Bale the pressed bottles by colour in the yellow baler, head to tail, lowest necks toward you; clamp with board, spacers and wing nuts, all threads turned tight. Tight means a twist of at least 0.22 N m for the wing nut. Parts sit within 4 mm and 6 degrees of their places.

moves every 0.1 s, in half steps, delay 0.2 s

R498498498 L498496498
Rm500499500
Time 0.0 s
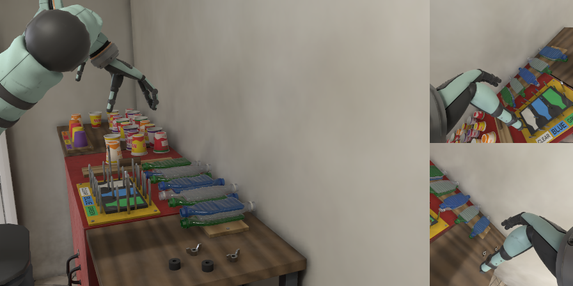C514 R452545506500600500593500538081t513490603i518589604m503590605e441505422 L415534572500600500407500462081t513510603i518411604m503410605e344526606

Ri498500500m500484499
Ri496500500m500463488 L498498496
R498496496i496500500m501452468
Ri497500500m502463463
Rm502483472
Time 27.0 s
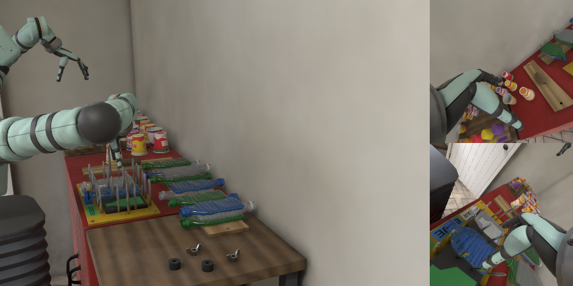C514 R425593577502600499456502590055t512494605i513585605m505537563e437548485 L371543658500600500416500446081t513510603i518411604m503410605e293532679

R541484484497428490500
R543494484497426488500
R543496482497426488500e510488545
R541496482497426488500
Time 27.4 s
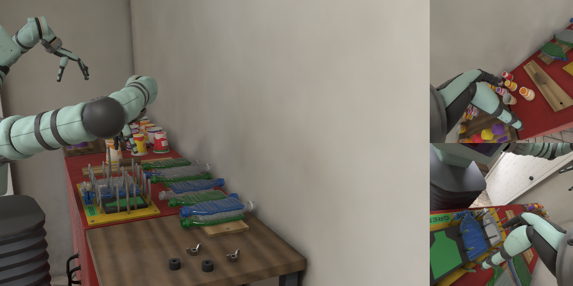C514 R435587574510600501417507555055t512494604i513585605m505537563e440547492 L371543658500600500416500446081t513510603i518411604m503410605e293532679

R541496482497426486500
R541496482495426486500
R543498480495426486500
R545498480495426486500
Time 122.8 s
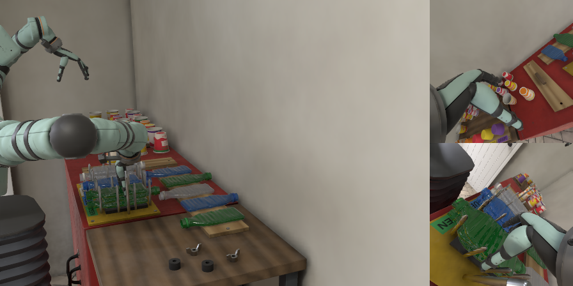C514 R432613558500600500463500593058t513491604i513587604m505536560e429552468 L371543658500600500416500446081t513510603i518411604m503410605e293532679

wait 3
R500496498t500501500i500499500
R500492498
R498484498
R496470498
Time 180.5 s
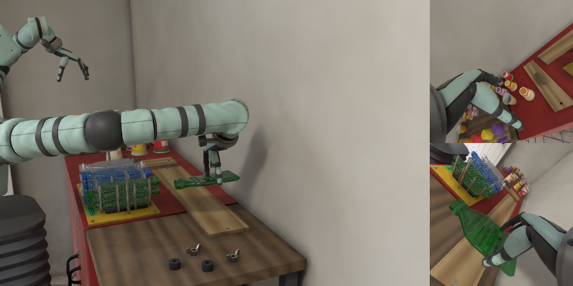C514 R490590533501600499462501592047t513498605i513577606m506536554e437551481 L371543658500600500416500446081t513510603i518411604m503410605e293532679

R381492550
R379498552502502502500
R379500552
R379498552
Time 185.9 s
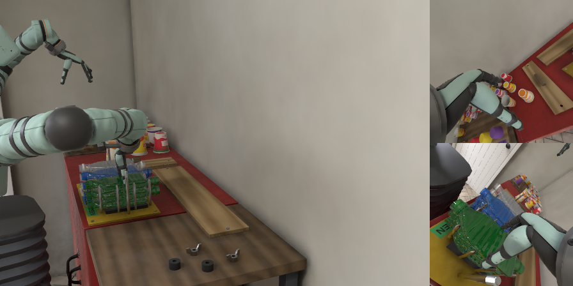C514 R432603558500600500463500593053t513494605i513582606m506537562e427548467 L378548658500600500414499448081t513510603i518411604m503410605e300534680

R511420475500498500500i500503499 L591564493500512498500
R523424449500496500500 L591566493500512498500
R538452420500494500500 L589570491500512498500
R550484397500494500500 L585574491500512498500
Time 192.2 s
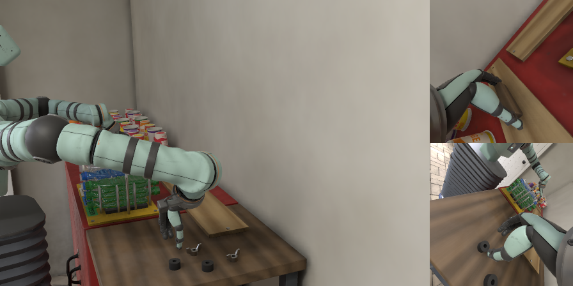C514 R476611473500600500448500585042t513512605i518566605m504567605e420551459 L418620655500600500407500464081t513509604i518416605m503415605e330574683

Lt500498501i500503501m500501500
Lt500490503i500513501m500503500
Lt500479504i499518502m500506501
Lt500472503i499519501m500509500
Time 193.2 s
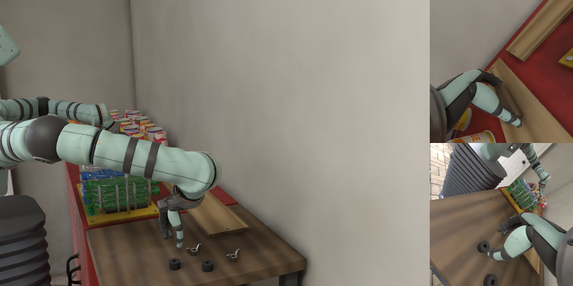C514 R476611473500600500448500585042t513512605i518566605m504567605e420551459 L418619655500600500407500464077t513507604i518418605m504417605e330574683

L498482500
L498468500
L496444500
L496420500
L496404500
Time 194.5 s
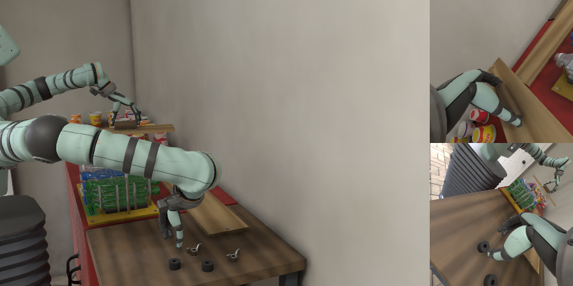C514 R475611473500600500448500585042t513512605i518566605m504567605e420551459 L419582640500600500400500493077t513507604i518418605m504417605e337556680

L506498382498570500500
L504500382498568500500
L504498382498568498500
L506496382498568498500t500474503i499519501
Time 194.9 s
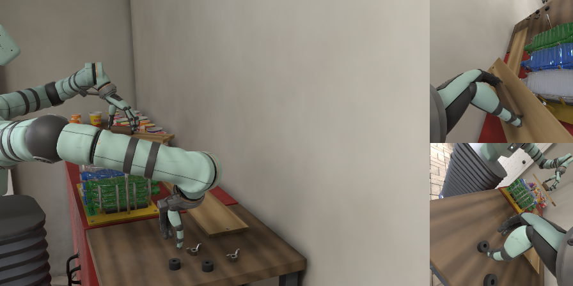C514 R476611473500600500448500585042t513512605i518566605m504567605e420551459 L421582614500600501411500545077t513507604i518418605m504417605e351561672

L506498386500566500500
L504498398500560500500
L503498416498550500500
L499504446498532500500
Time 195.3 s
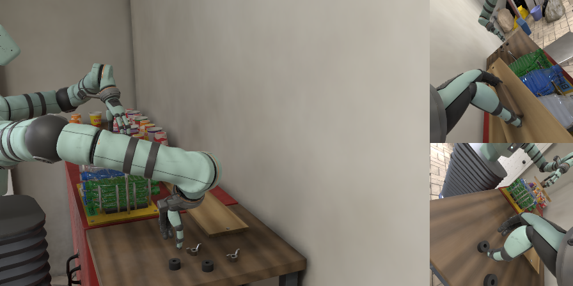C514 R476612472500600500448500585042t513512605i518566605m504567605e420551459 L423582586500600501449500586077t512507604i518418605m504417605e366564657

L497506474500516498500
L496504492
hold
hold
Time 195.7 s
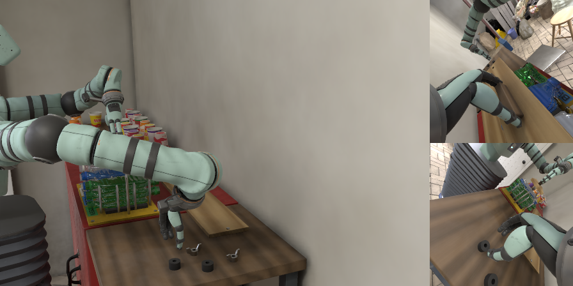C514 R476612472500600500448500585042t513512605i518566605m504567605e420551459 L423583578500600500464500593077t512507604i518418605m504417605e371566651

hold
hold
Lt502475503
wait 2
L496500500
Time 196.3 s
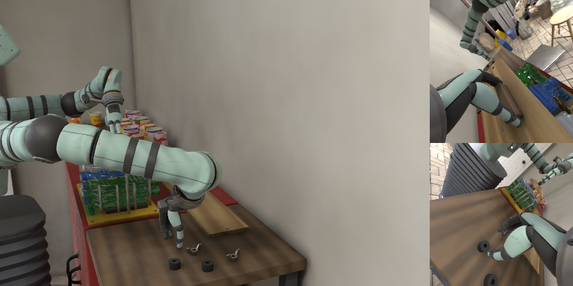C514 R476612472500600500448500585042t513512605i518566605m504567605e420551459 L423584578500600500463500593077t512507604i518418605m504417605e371566651

L496508500
L496512500
L496514500
L498512500
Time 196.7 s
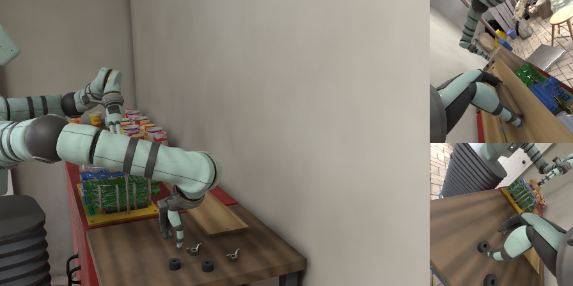C514 R476611473500600500448500585042t513512605i518566605m504567605e420551459 L423586578501600500463500593077t513507604i518418605m503417605e371567651

L498506500
L496500500t500475503
hold
hold
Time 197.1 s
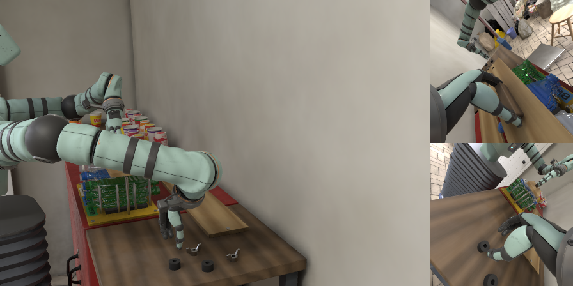C514 R476611473500600500448500585042t513512605i518566605m504567605e420551459 L423588578500600500463500593077t513507604i518418605m503417605e370569651

L496502502
L496512502
L498522500
L498528500
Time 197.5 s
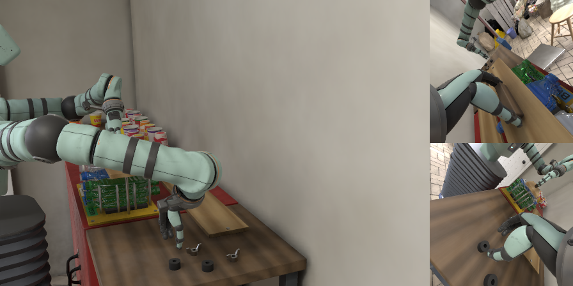C514 R476611473500600500448500585042t513512605i518566605m504567605e420551459 L423591578500600500463500593077t513507604i518418605m503417605e370570651

L496524500
L496514502
L496504502t499476503
hold
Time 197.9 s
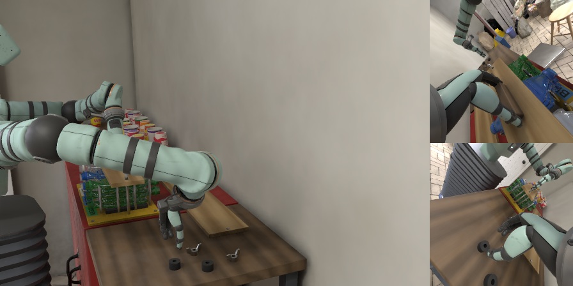C514 R476612473500600500448500585042t513512605i518566605m504567605e420551459 L423596578500600500463500593077t513507604i518418605m503417605e370574651

hold
R496510500 L498498500t500488502i500509501m500505500
R496524502 Lt501500500i500499500m500500501
R498542502 Lt501500500m500499500
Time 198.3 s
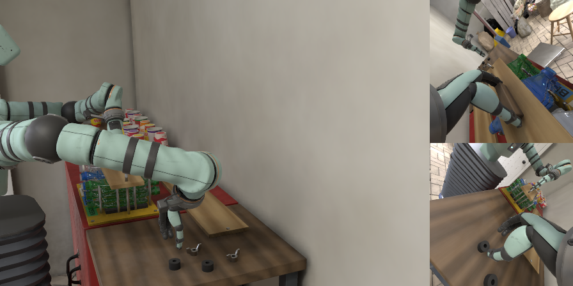C514 R476613472500600500448500585042t513512605i518566605m504567605e420551459 L423596578500600500463500593077t512507604i518418605m503417605e370574651

R498554500 Lt500501500i500498500m500498500
R496546500 Lt500501500i500498501m500498500
R496528500 Lt500501500i500498500m500497500
R496512502 Li500497500m500496500
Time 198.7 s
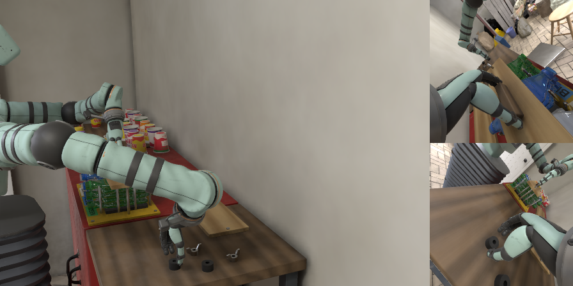C514 R476624472500600500448500585042t513512605i518566605m504567605e422555460 L424596578500600500463500593081t513510603i518415605m503415606e370575651

hold
hold
hold
Rt500503500i500497500m500497500
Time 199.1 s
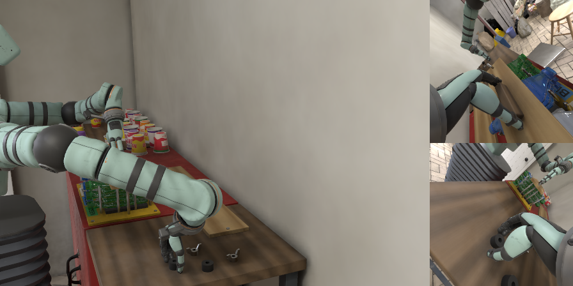C514 R476625472500600500448500585042t513512605i518566605m504567605e423556460 L423596578501600500463500593081t513510603i518413605m503412606e370575651

Rt500505500i500495500m500495500
Rt500505500i500495500m500495500
Rt500505500i500495500m500495500
Rt500504500i500495500m500495500
Rt500504500i500495500m500495500
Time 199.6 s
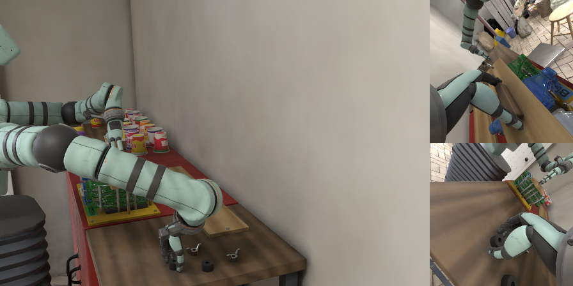C514 R476625472500600500448500585032t513517605i518561605m504562605e423556460 L423596578501600500463500593081t513511603i518413605m503412606e370575651

Rt500504500i500495500m500495500
Rt500504500i500495500m500495500
Rt500505500i500495500m500495500
Rt499500500i500499500m500495500
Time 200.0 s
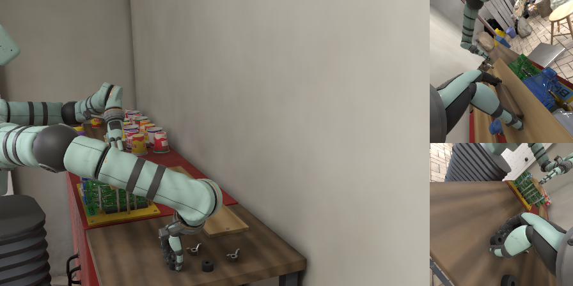C514 R476625472500600500448500585022t513521605i518556605m504556605e423556460 L423596578501600500463500593081t513511603i518413605m503412606e370575651

Rt500503499i500498499m500499499
Rt500508498i500496499m500499499
Rt501512497i500494498m500499499
Rt501509498i500495499 Li499499499
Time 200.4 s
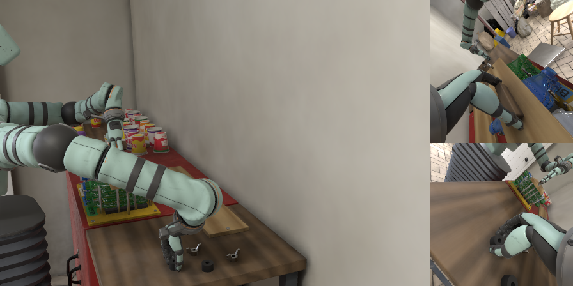C514 R476625472500600500448500585021t513521605i518554605m504554605e423556460 L423596578501600500463500593081t513510603i518413605m503412606e370575651

Rm500497499
Rm500496499
Li500498499
hold
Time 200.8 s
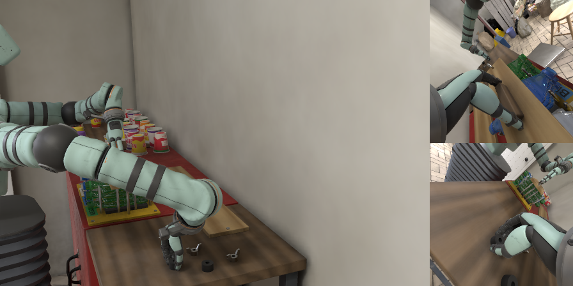C514 R476625472500600500448500585019t513523604i518554605m503554605e423556460 L423596578501600500463500593081t513511603i517414605m503412606e370575651

hold
R496484500 L496490502
R496468500 L496480502i500497499e504496496
R496446502 L496464502i501497499
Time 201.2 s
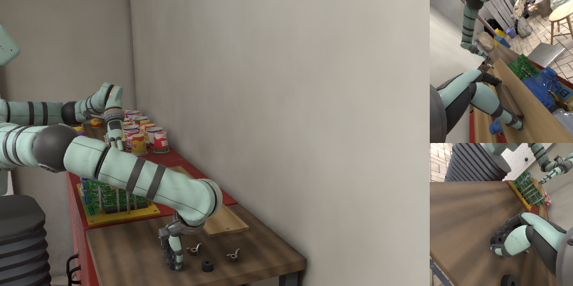C514 R476623472500600500448500585019t513522604i518554605m503554606e422555460 L423595578501600500463500593081t513511603i517414605m503412606e370574651

R496426502 L496448502i501496499m500499500
R496406502 L492432508
R494394504t501509498i499494498 L487426517498498500500
R487390517t501510498i499493498m500496498 L473444547
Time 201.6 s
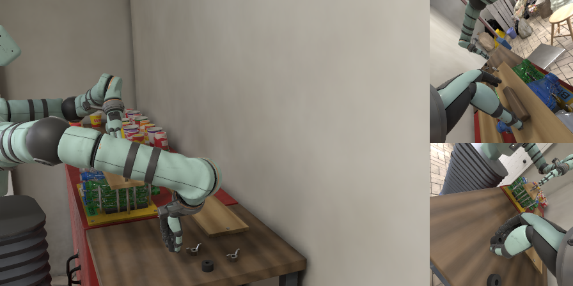C514 R476606473500600500448500585019t513522604i518554605m503554606e419550458 L423583579501600500463500593081t513510603i518411604m503411606e370568651

R478396535t501511497 L462468572500498500500
R462420564 L455486586500496500500i500501500
R449448589 L453494590
R442474603 L453498590500498502500
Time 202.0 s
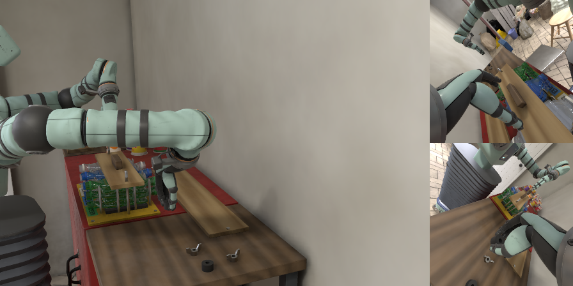C514 R471588480500600500448501585018t513523604i518553605m503554605e414544456 L416577592501600500461501592081t513510603i518411604m503411606e362564662

R438492607 L455498588502498502500
R438500607 L455498586502496502500e437512547
R438500609 L455498586
R438498609 L455498588500498500500
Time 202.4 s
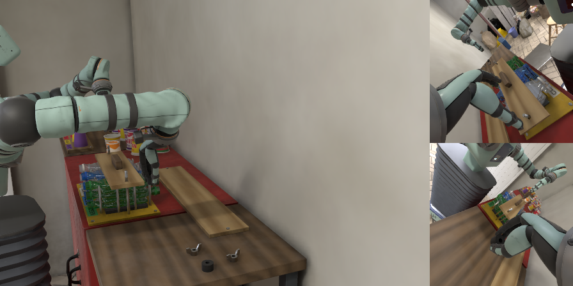C514 R459586503501600499448501585018t513523604i518553605m503554605e408541453 L407577612501600500459501591081t513510603i518411604m503411606e348566674

R438498609 L453498590500498500500
R438500611 L455498586500498502500
R440500605 L460500578502496502500
R449504589 L466500564
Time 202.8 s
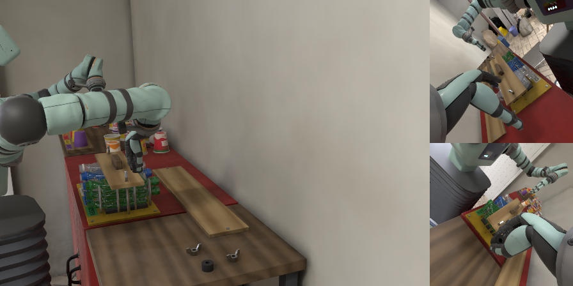C514 R446586527501600499448501585018t513523604i518553605m503554605e412542455 L397577631501600499457501590081t513510603i518411604m503411606e332567683

R460510570 L473498549
R476516543 L482498533
R489520517e511500511 L489498519
R494512504t500509498i500495498 L494496508
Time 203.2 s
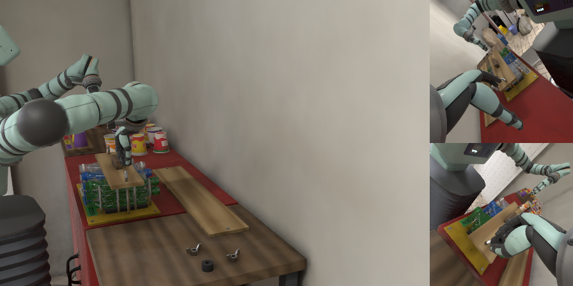C514 R438588542500600499448501585018t513523604i518553605m503554605e418544460 L392577642501600500456500590081t513510603i518411604m503411606e323566685

R496502500t500507499i500496499
L496498500
Rm501497499
Rt500508498 L498498500
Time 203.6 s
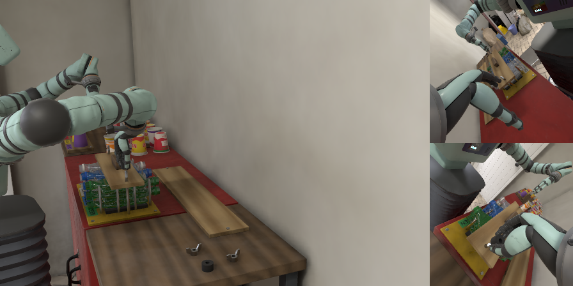C514 R437590543500600500448500585019t513522605i518553605m503554605e418544460 L391577643500600500456500590081t513510603i518411604m503411606e322566686

hold
hold
hold
hold
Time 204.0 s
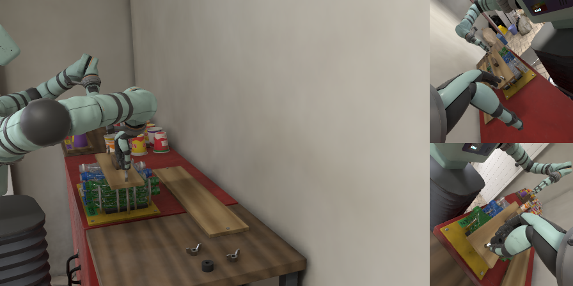C514 R437590543500600500448500585019t513523605i518553605m504554605e418544460 L391577644500600500456500590081t513510603i518411604m503411606e322566686

R498498498
L498498498
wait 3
R498502498
R498508498
R498510500
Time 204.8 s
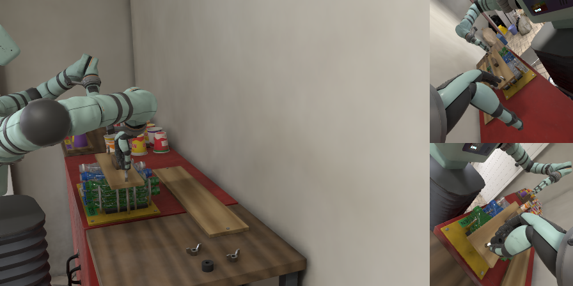C514 R437591543500600500448500585019t513523605i518553605m504554605e418544460 L391577643500600500456500590081t513510603i518411604m503411606e322566686

R498508500
R498504500
hold
hold
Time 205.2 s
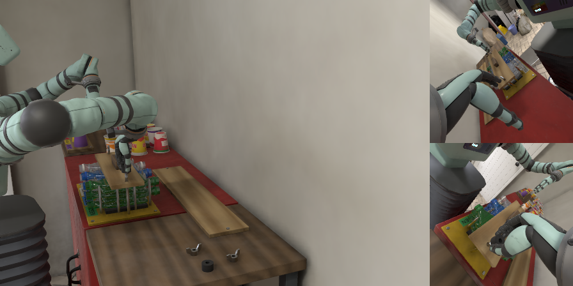C514 R438593543500600500448500585019t513523605i518553605m504554605e418544460 L391577643500600500456500590081t513510603i518411604m503411606e322566686

hold
R498508500
R498520498
R498524498
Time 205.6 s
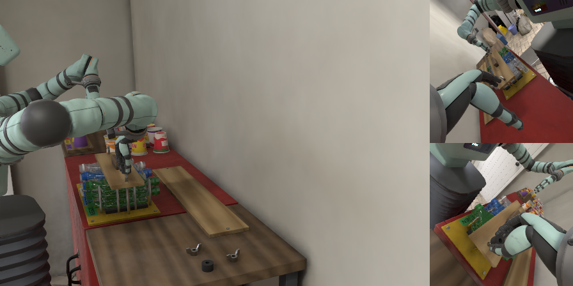C514 R438594543500600500448500585019t513523605i518553605m504554605e419544460 L391577643500600500456500590081t513510603i518411604m503411606e322566686

R498522500
R498514500
Rt501508498i499495499
hold
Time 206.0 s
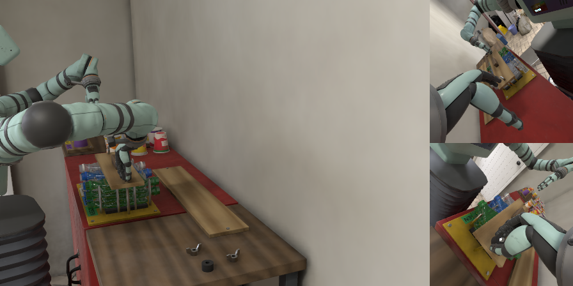C514 R437599543500600500448500585018t513523604i518553605m504554605e419545460 L391577643500600500456500590081t513510603i518411604m503411606e322566686

Rt500507498
Rt500505499i500497499m500497499
Rt500502500i500499500m500499500
Rt500499500i500501500m500501500
Rt500499500i500501500m500502500
Rt500498500i500502500m500502500
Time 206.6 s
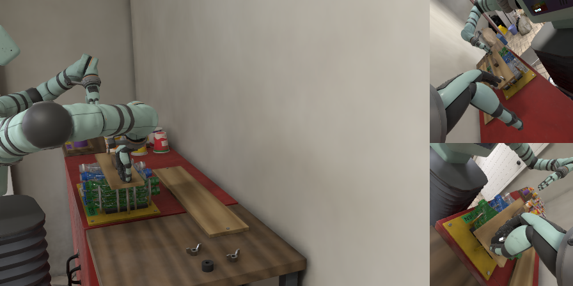C514 R438599543500600500448500585022t513521605i518555606m504556605e419545460 L391577643500600500456500590081t513510603i518411604m503411606e322566686

Rt500498500i500503500m500503500
Rt500495500i500508500m500505500
Rt500491500i500511500m500510500
Rm500508500
hold
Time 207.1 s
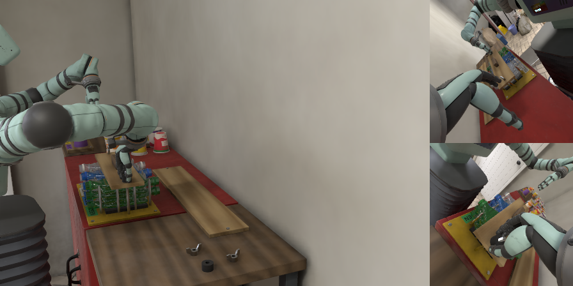C514 R438599543500600500448500585032t513517605i518562606m504561605e419545460 L391577643500600500456500590081t513510603i518411604m503411606e322566686

Rt499498500
hold
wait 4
R498494500
R498486498
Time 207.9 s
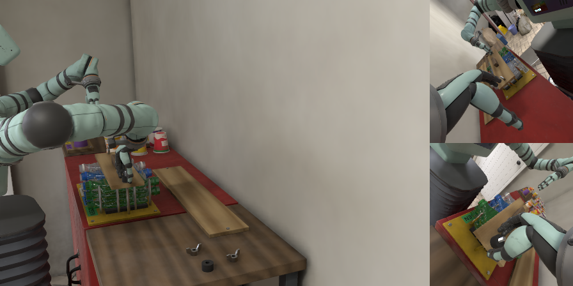C514 R438599543500600500448500585042t512512605i518567606m504566605e419545460 L391577643500600500456500590081t513510603i518411604m503411606e322566686

R498472498
R502450496
R509436486500502500500
R532452456500512500500
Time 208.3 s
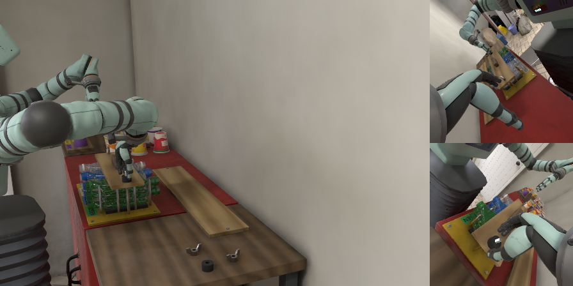C514 R438591542500600500448500585042t512512605i518567606m504566605e418544460 L391577643500600500456500590081t513510603i518411604m503411606e322566686

R556476425500522500500
R569494408500526500500
R573502404500526498500
R573504404498526498500
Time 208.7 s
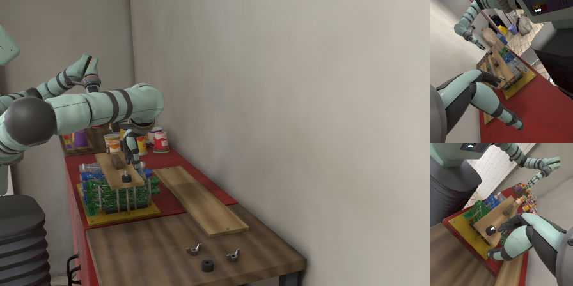C514 R449587528500600501460499592042t512512605i518567606m504566605e411542455 L391577643500600500456500590081t513510603i518411604m503411606e322566686

R573504404498526500500
R573506404498526500500
R573506404498528498500
R571506404498528498500
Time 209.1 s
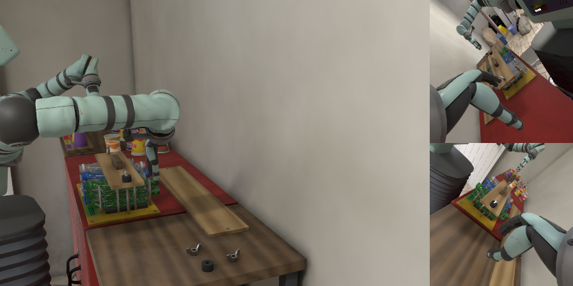C514 R466588507500600501479499598042t512512605i518567606m504566605e408541453 L391577643500600500456500590081t513510603i518411604m503411606e322566686

R571506404498526500500
R573508406498526500500
R571516408498526498500
R562542419498524498500
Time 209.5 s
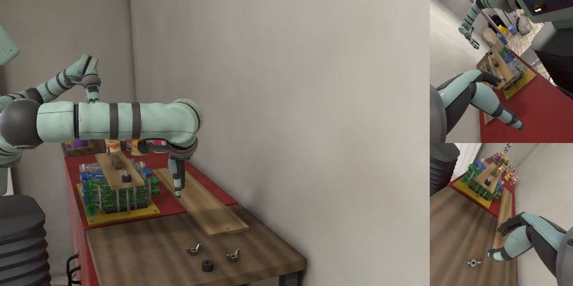C514 R484590483499600501502499600042t512512605i518567606m504566605e413544455 L391577643500600500456500590081t513510603i518411604m503411606e322566686

R550566433496520498500e548534531
R530576458496512498500
R513570481496506498500
R502554494
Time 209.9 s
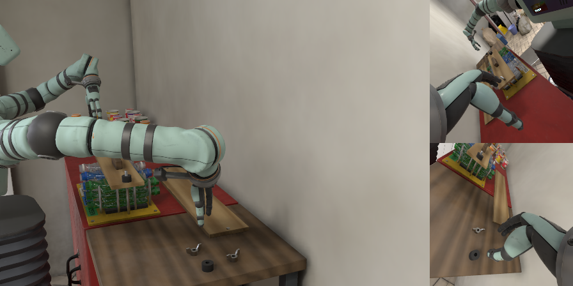C514 R493603471500600501513499599042t512512605i518567606m504566605e422551461 L392577643500600500456500590081t513510603i518411604m503411606e322566686

R498532500
R496512500
hold
hold
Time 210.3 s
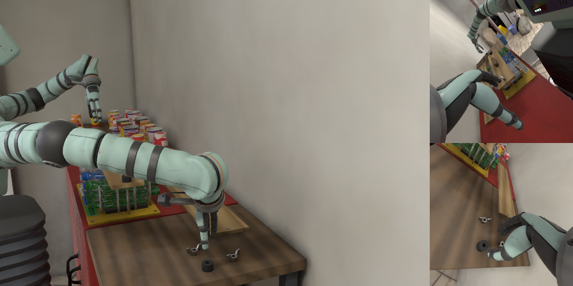C514 R494611470500600500514500599042t512512605i518567606m504566605e424554462 L391577643500600500456500590081t513510603i518411604m503411606e322566686

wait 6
R496496504
hold
hold
hold
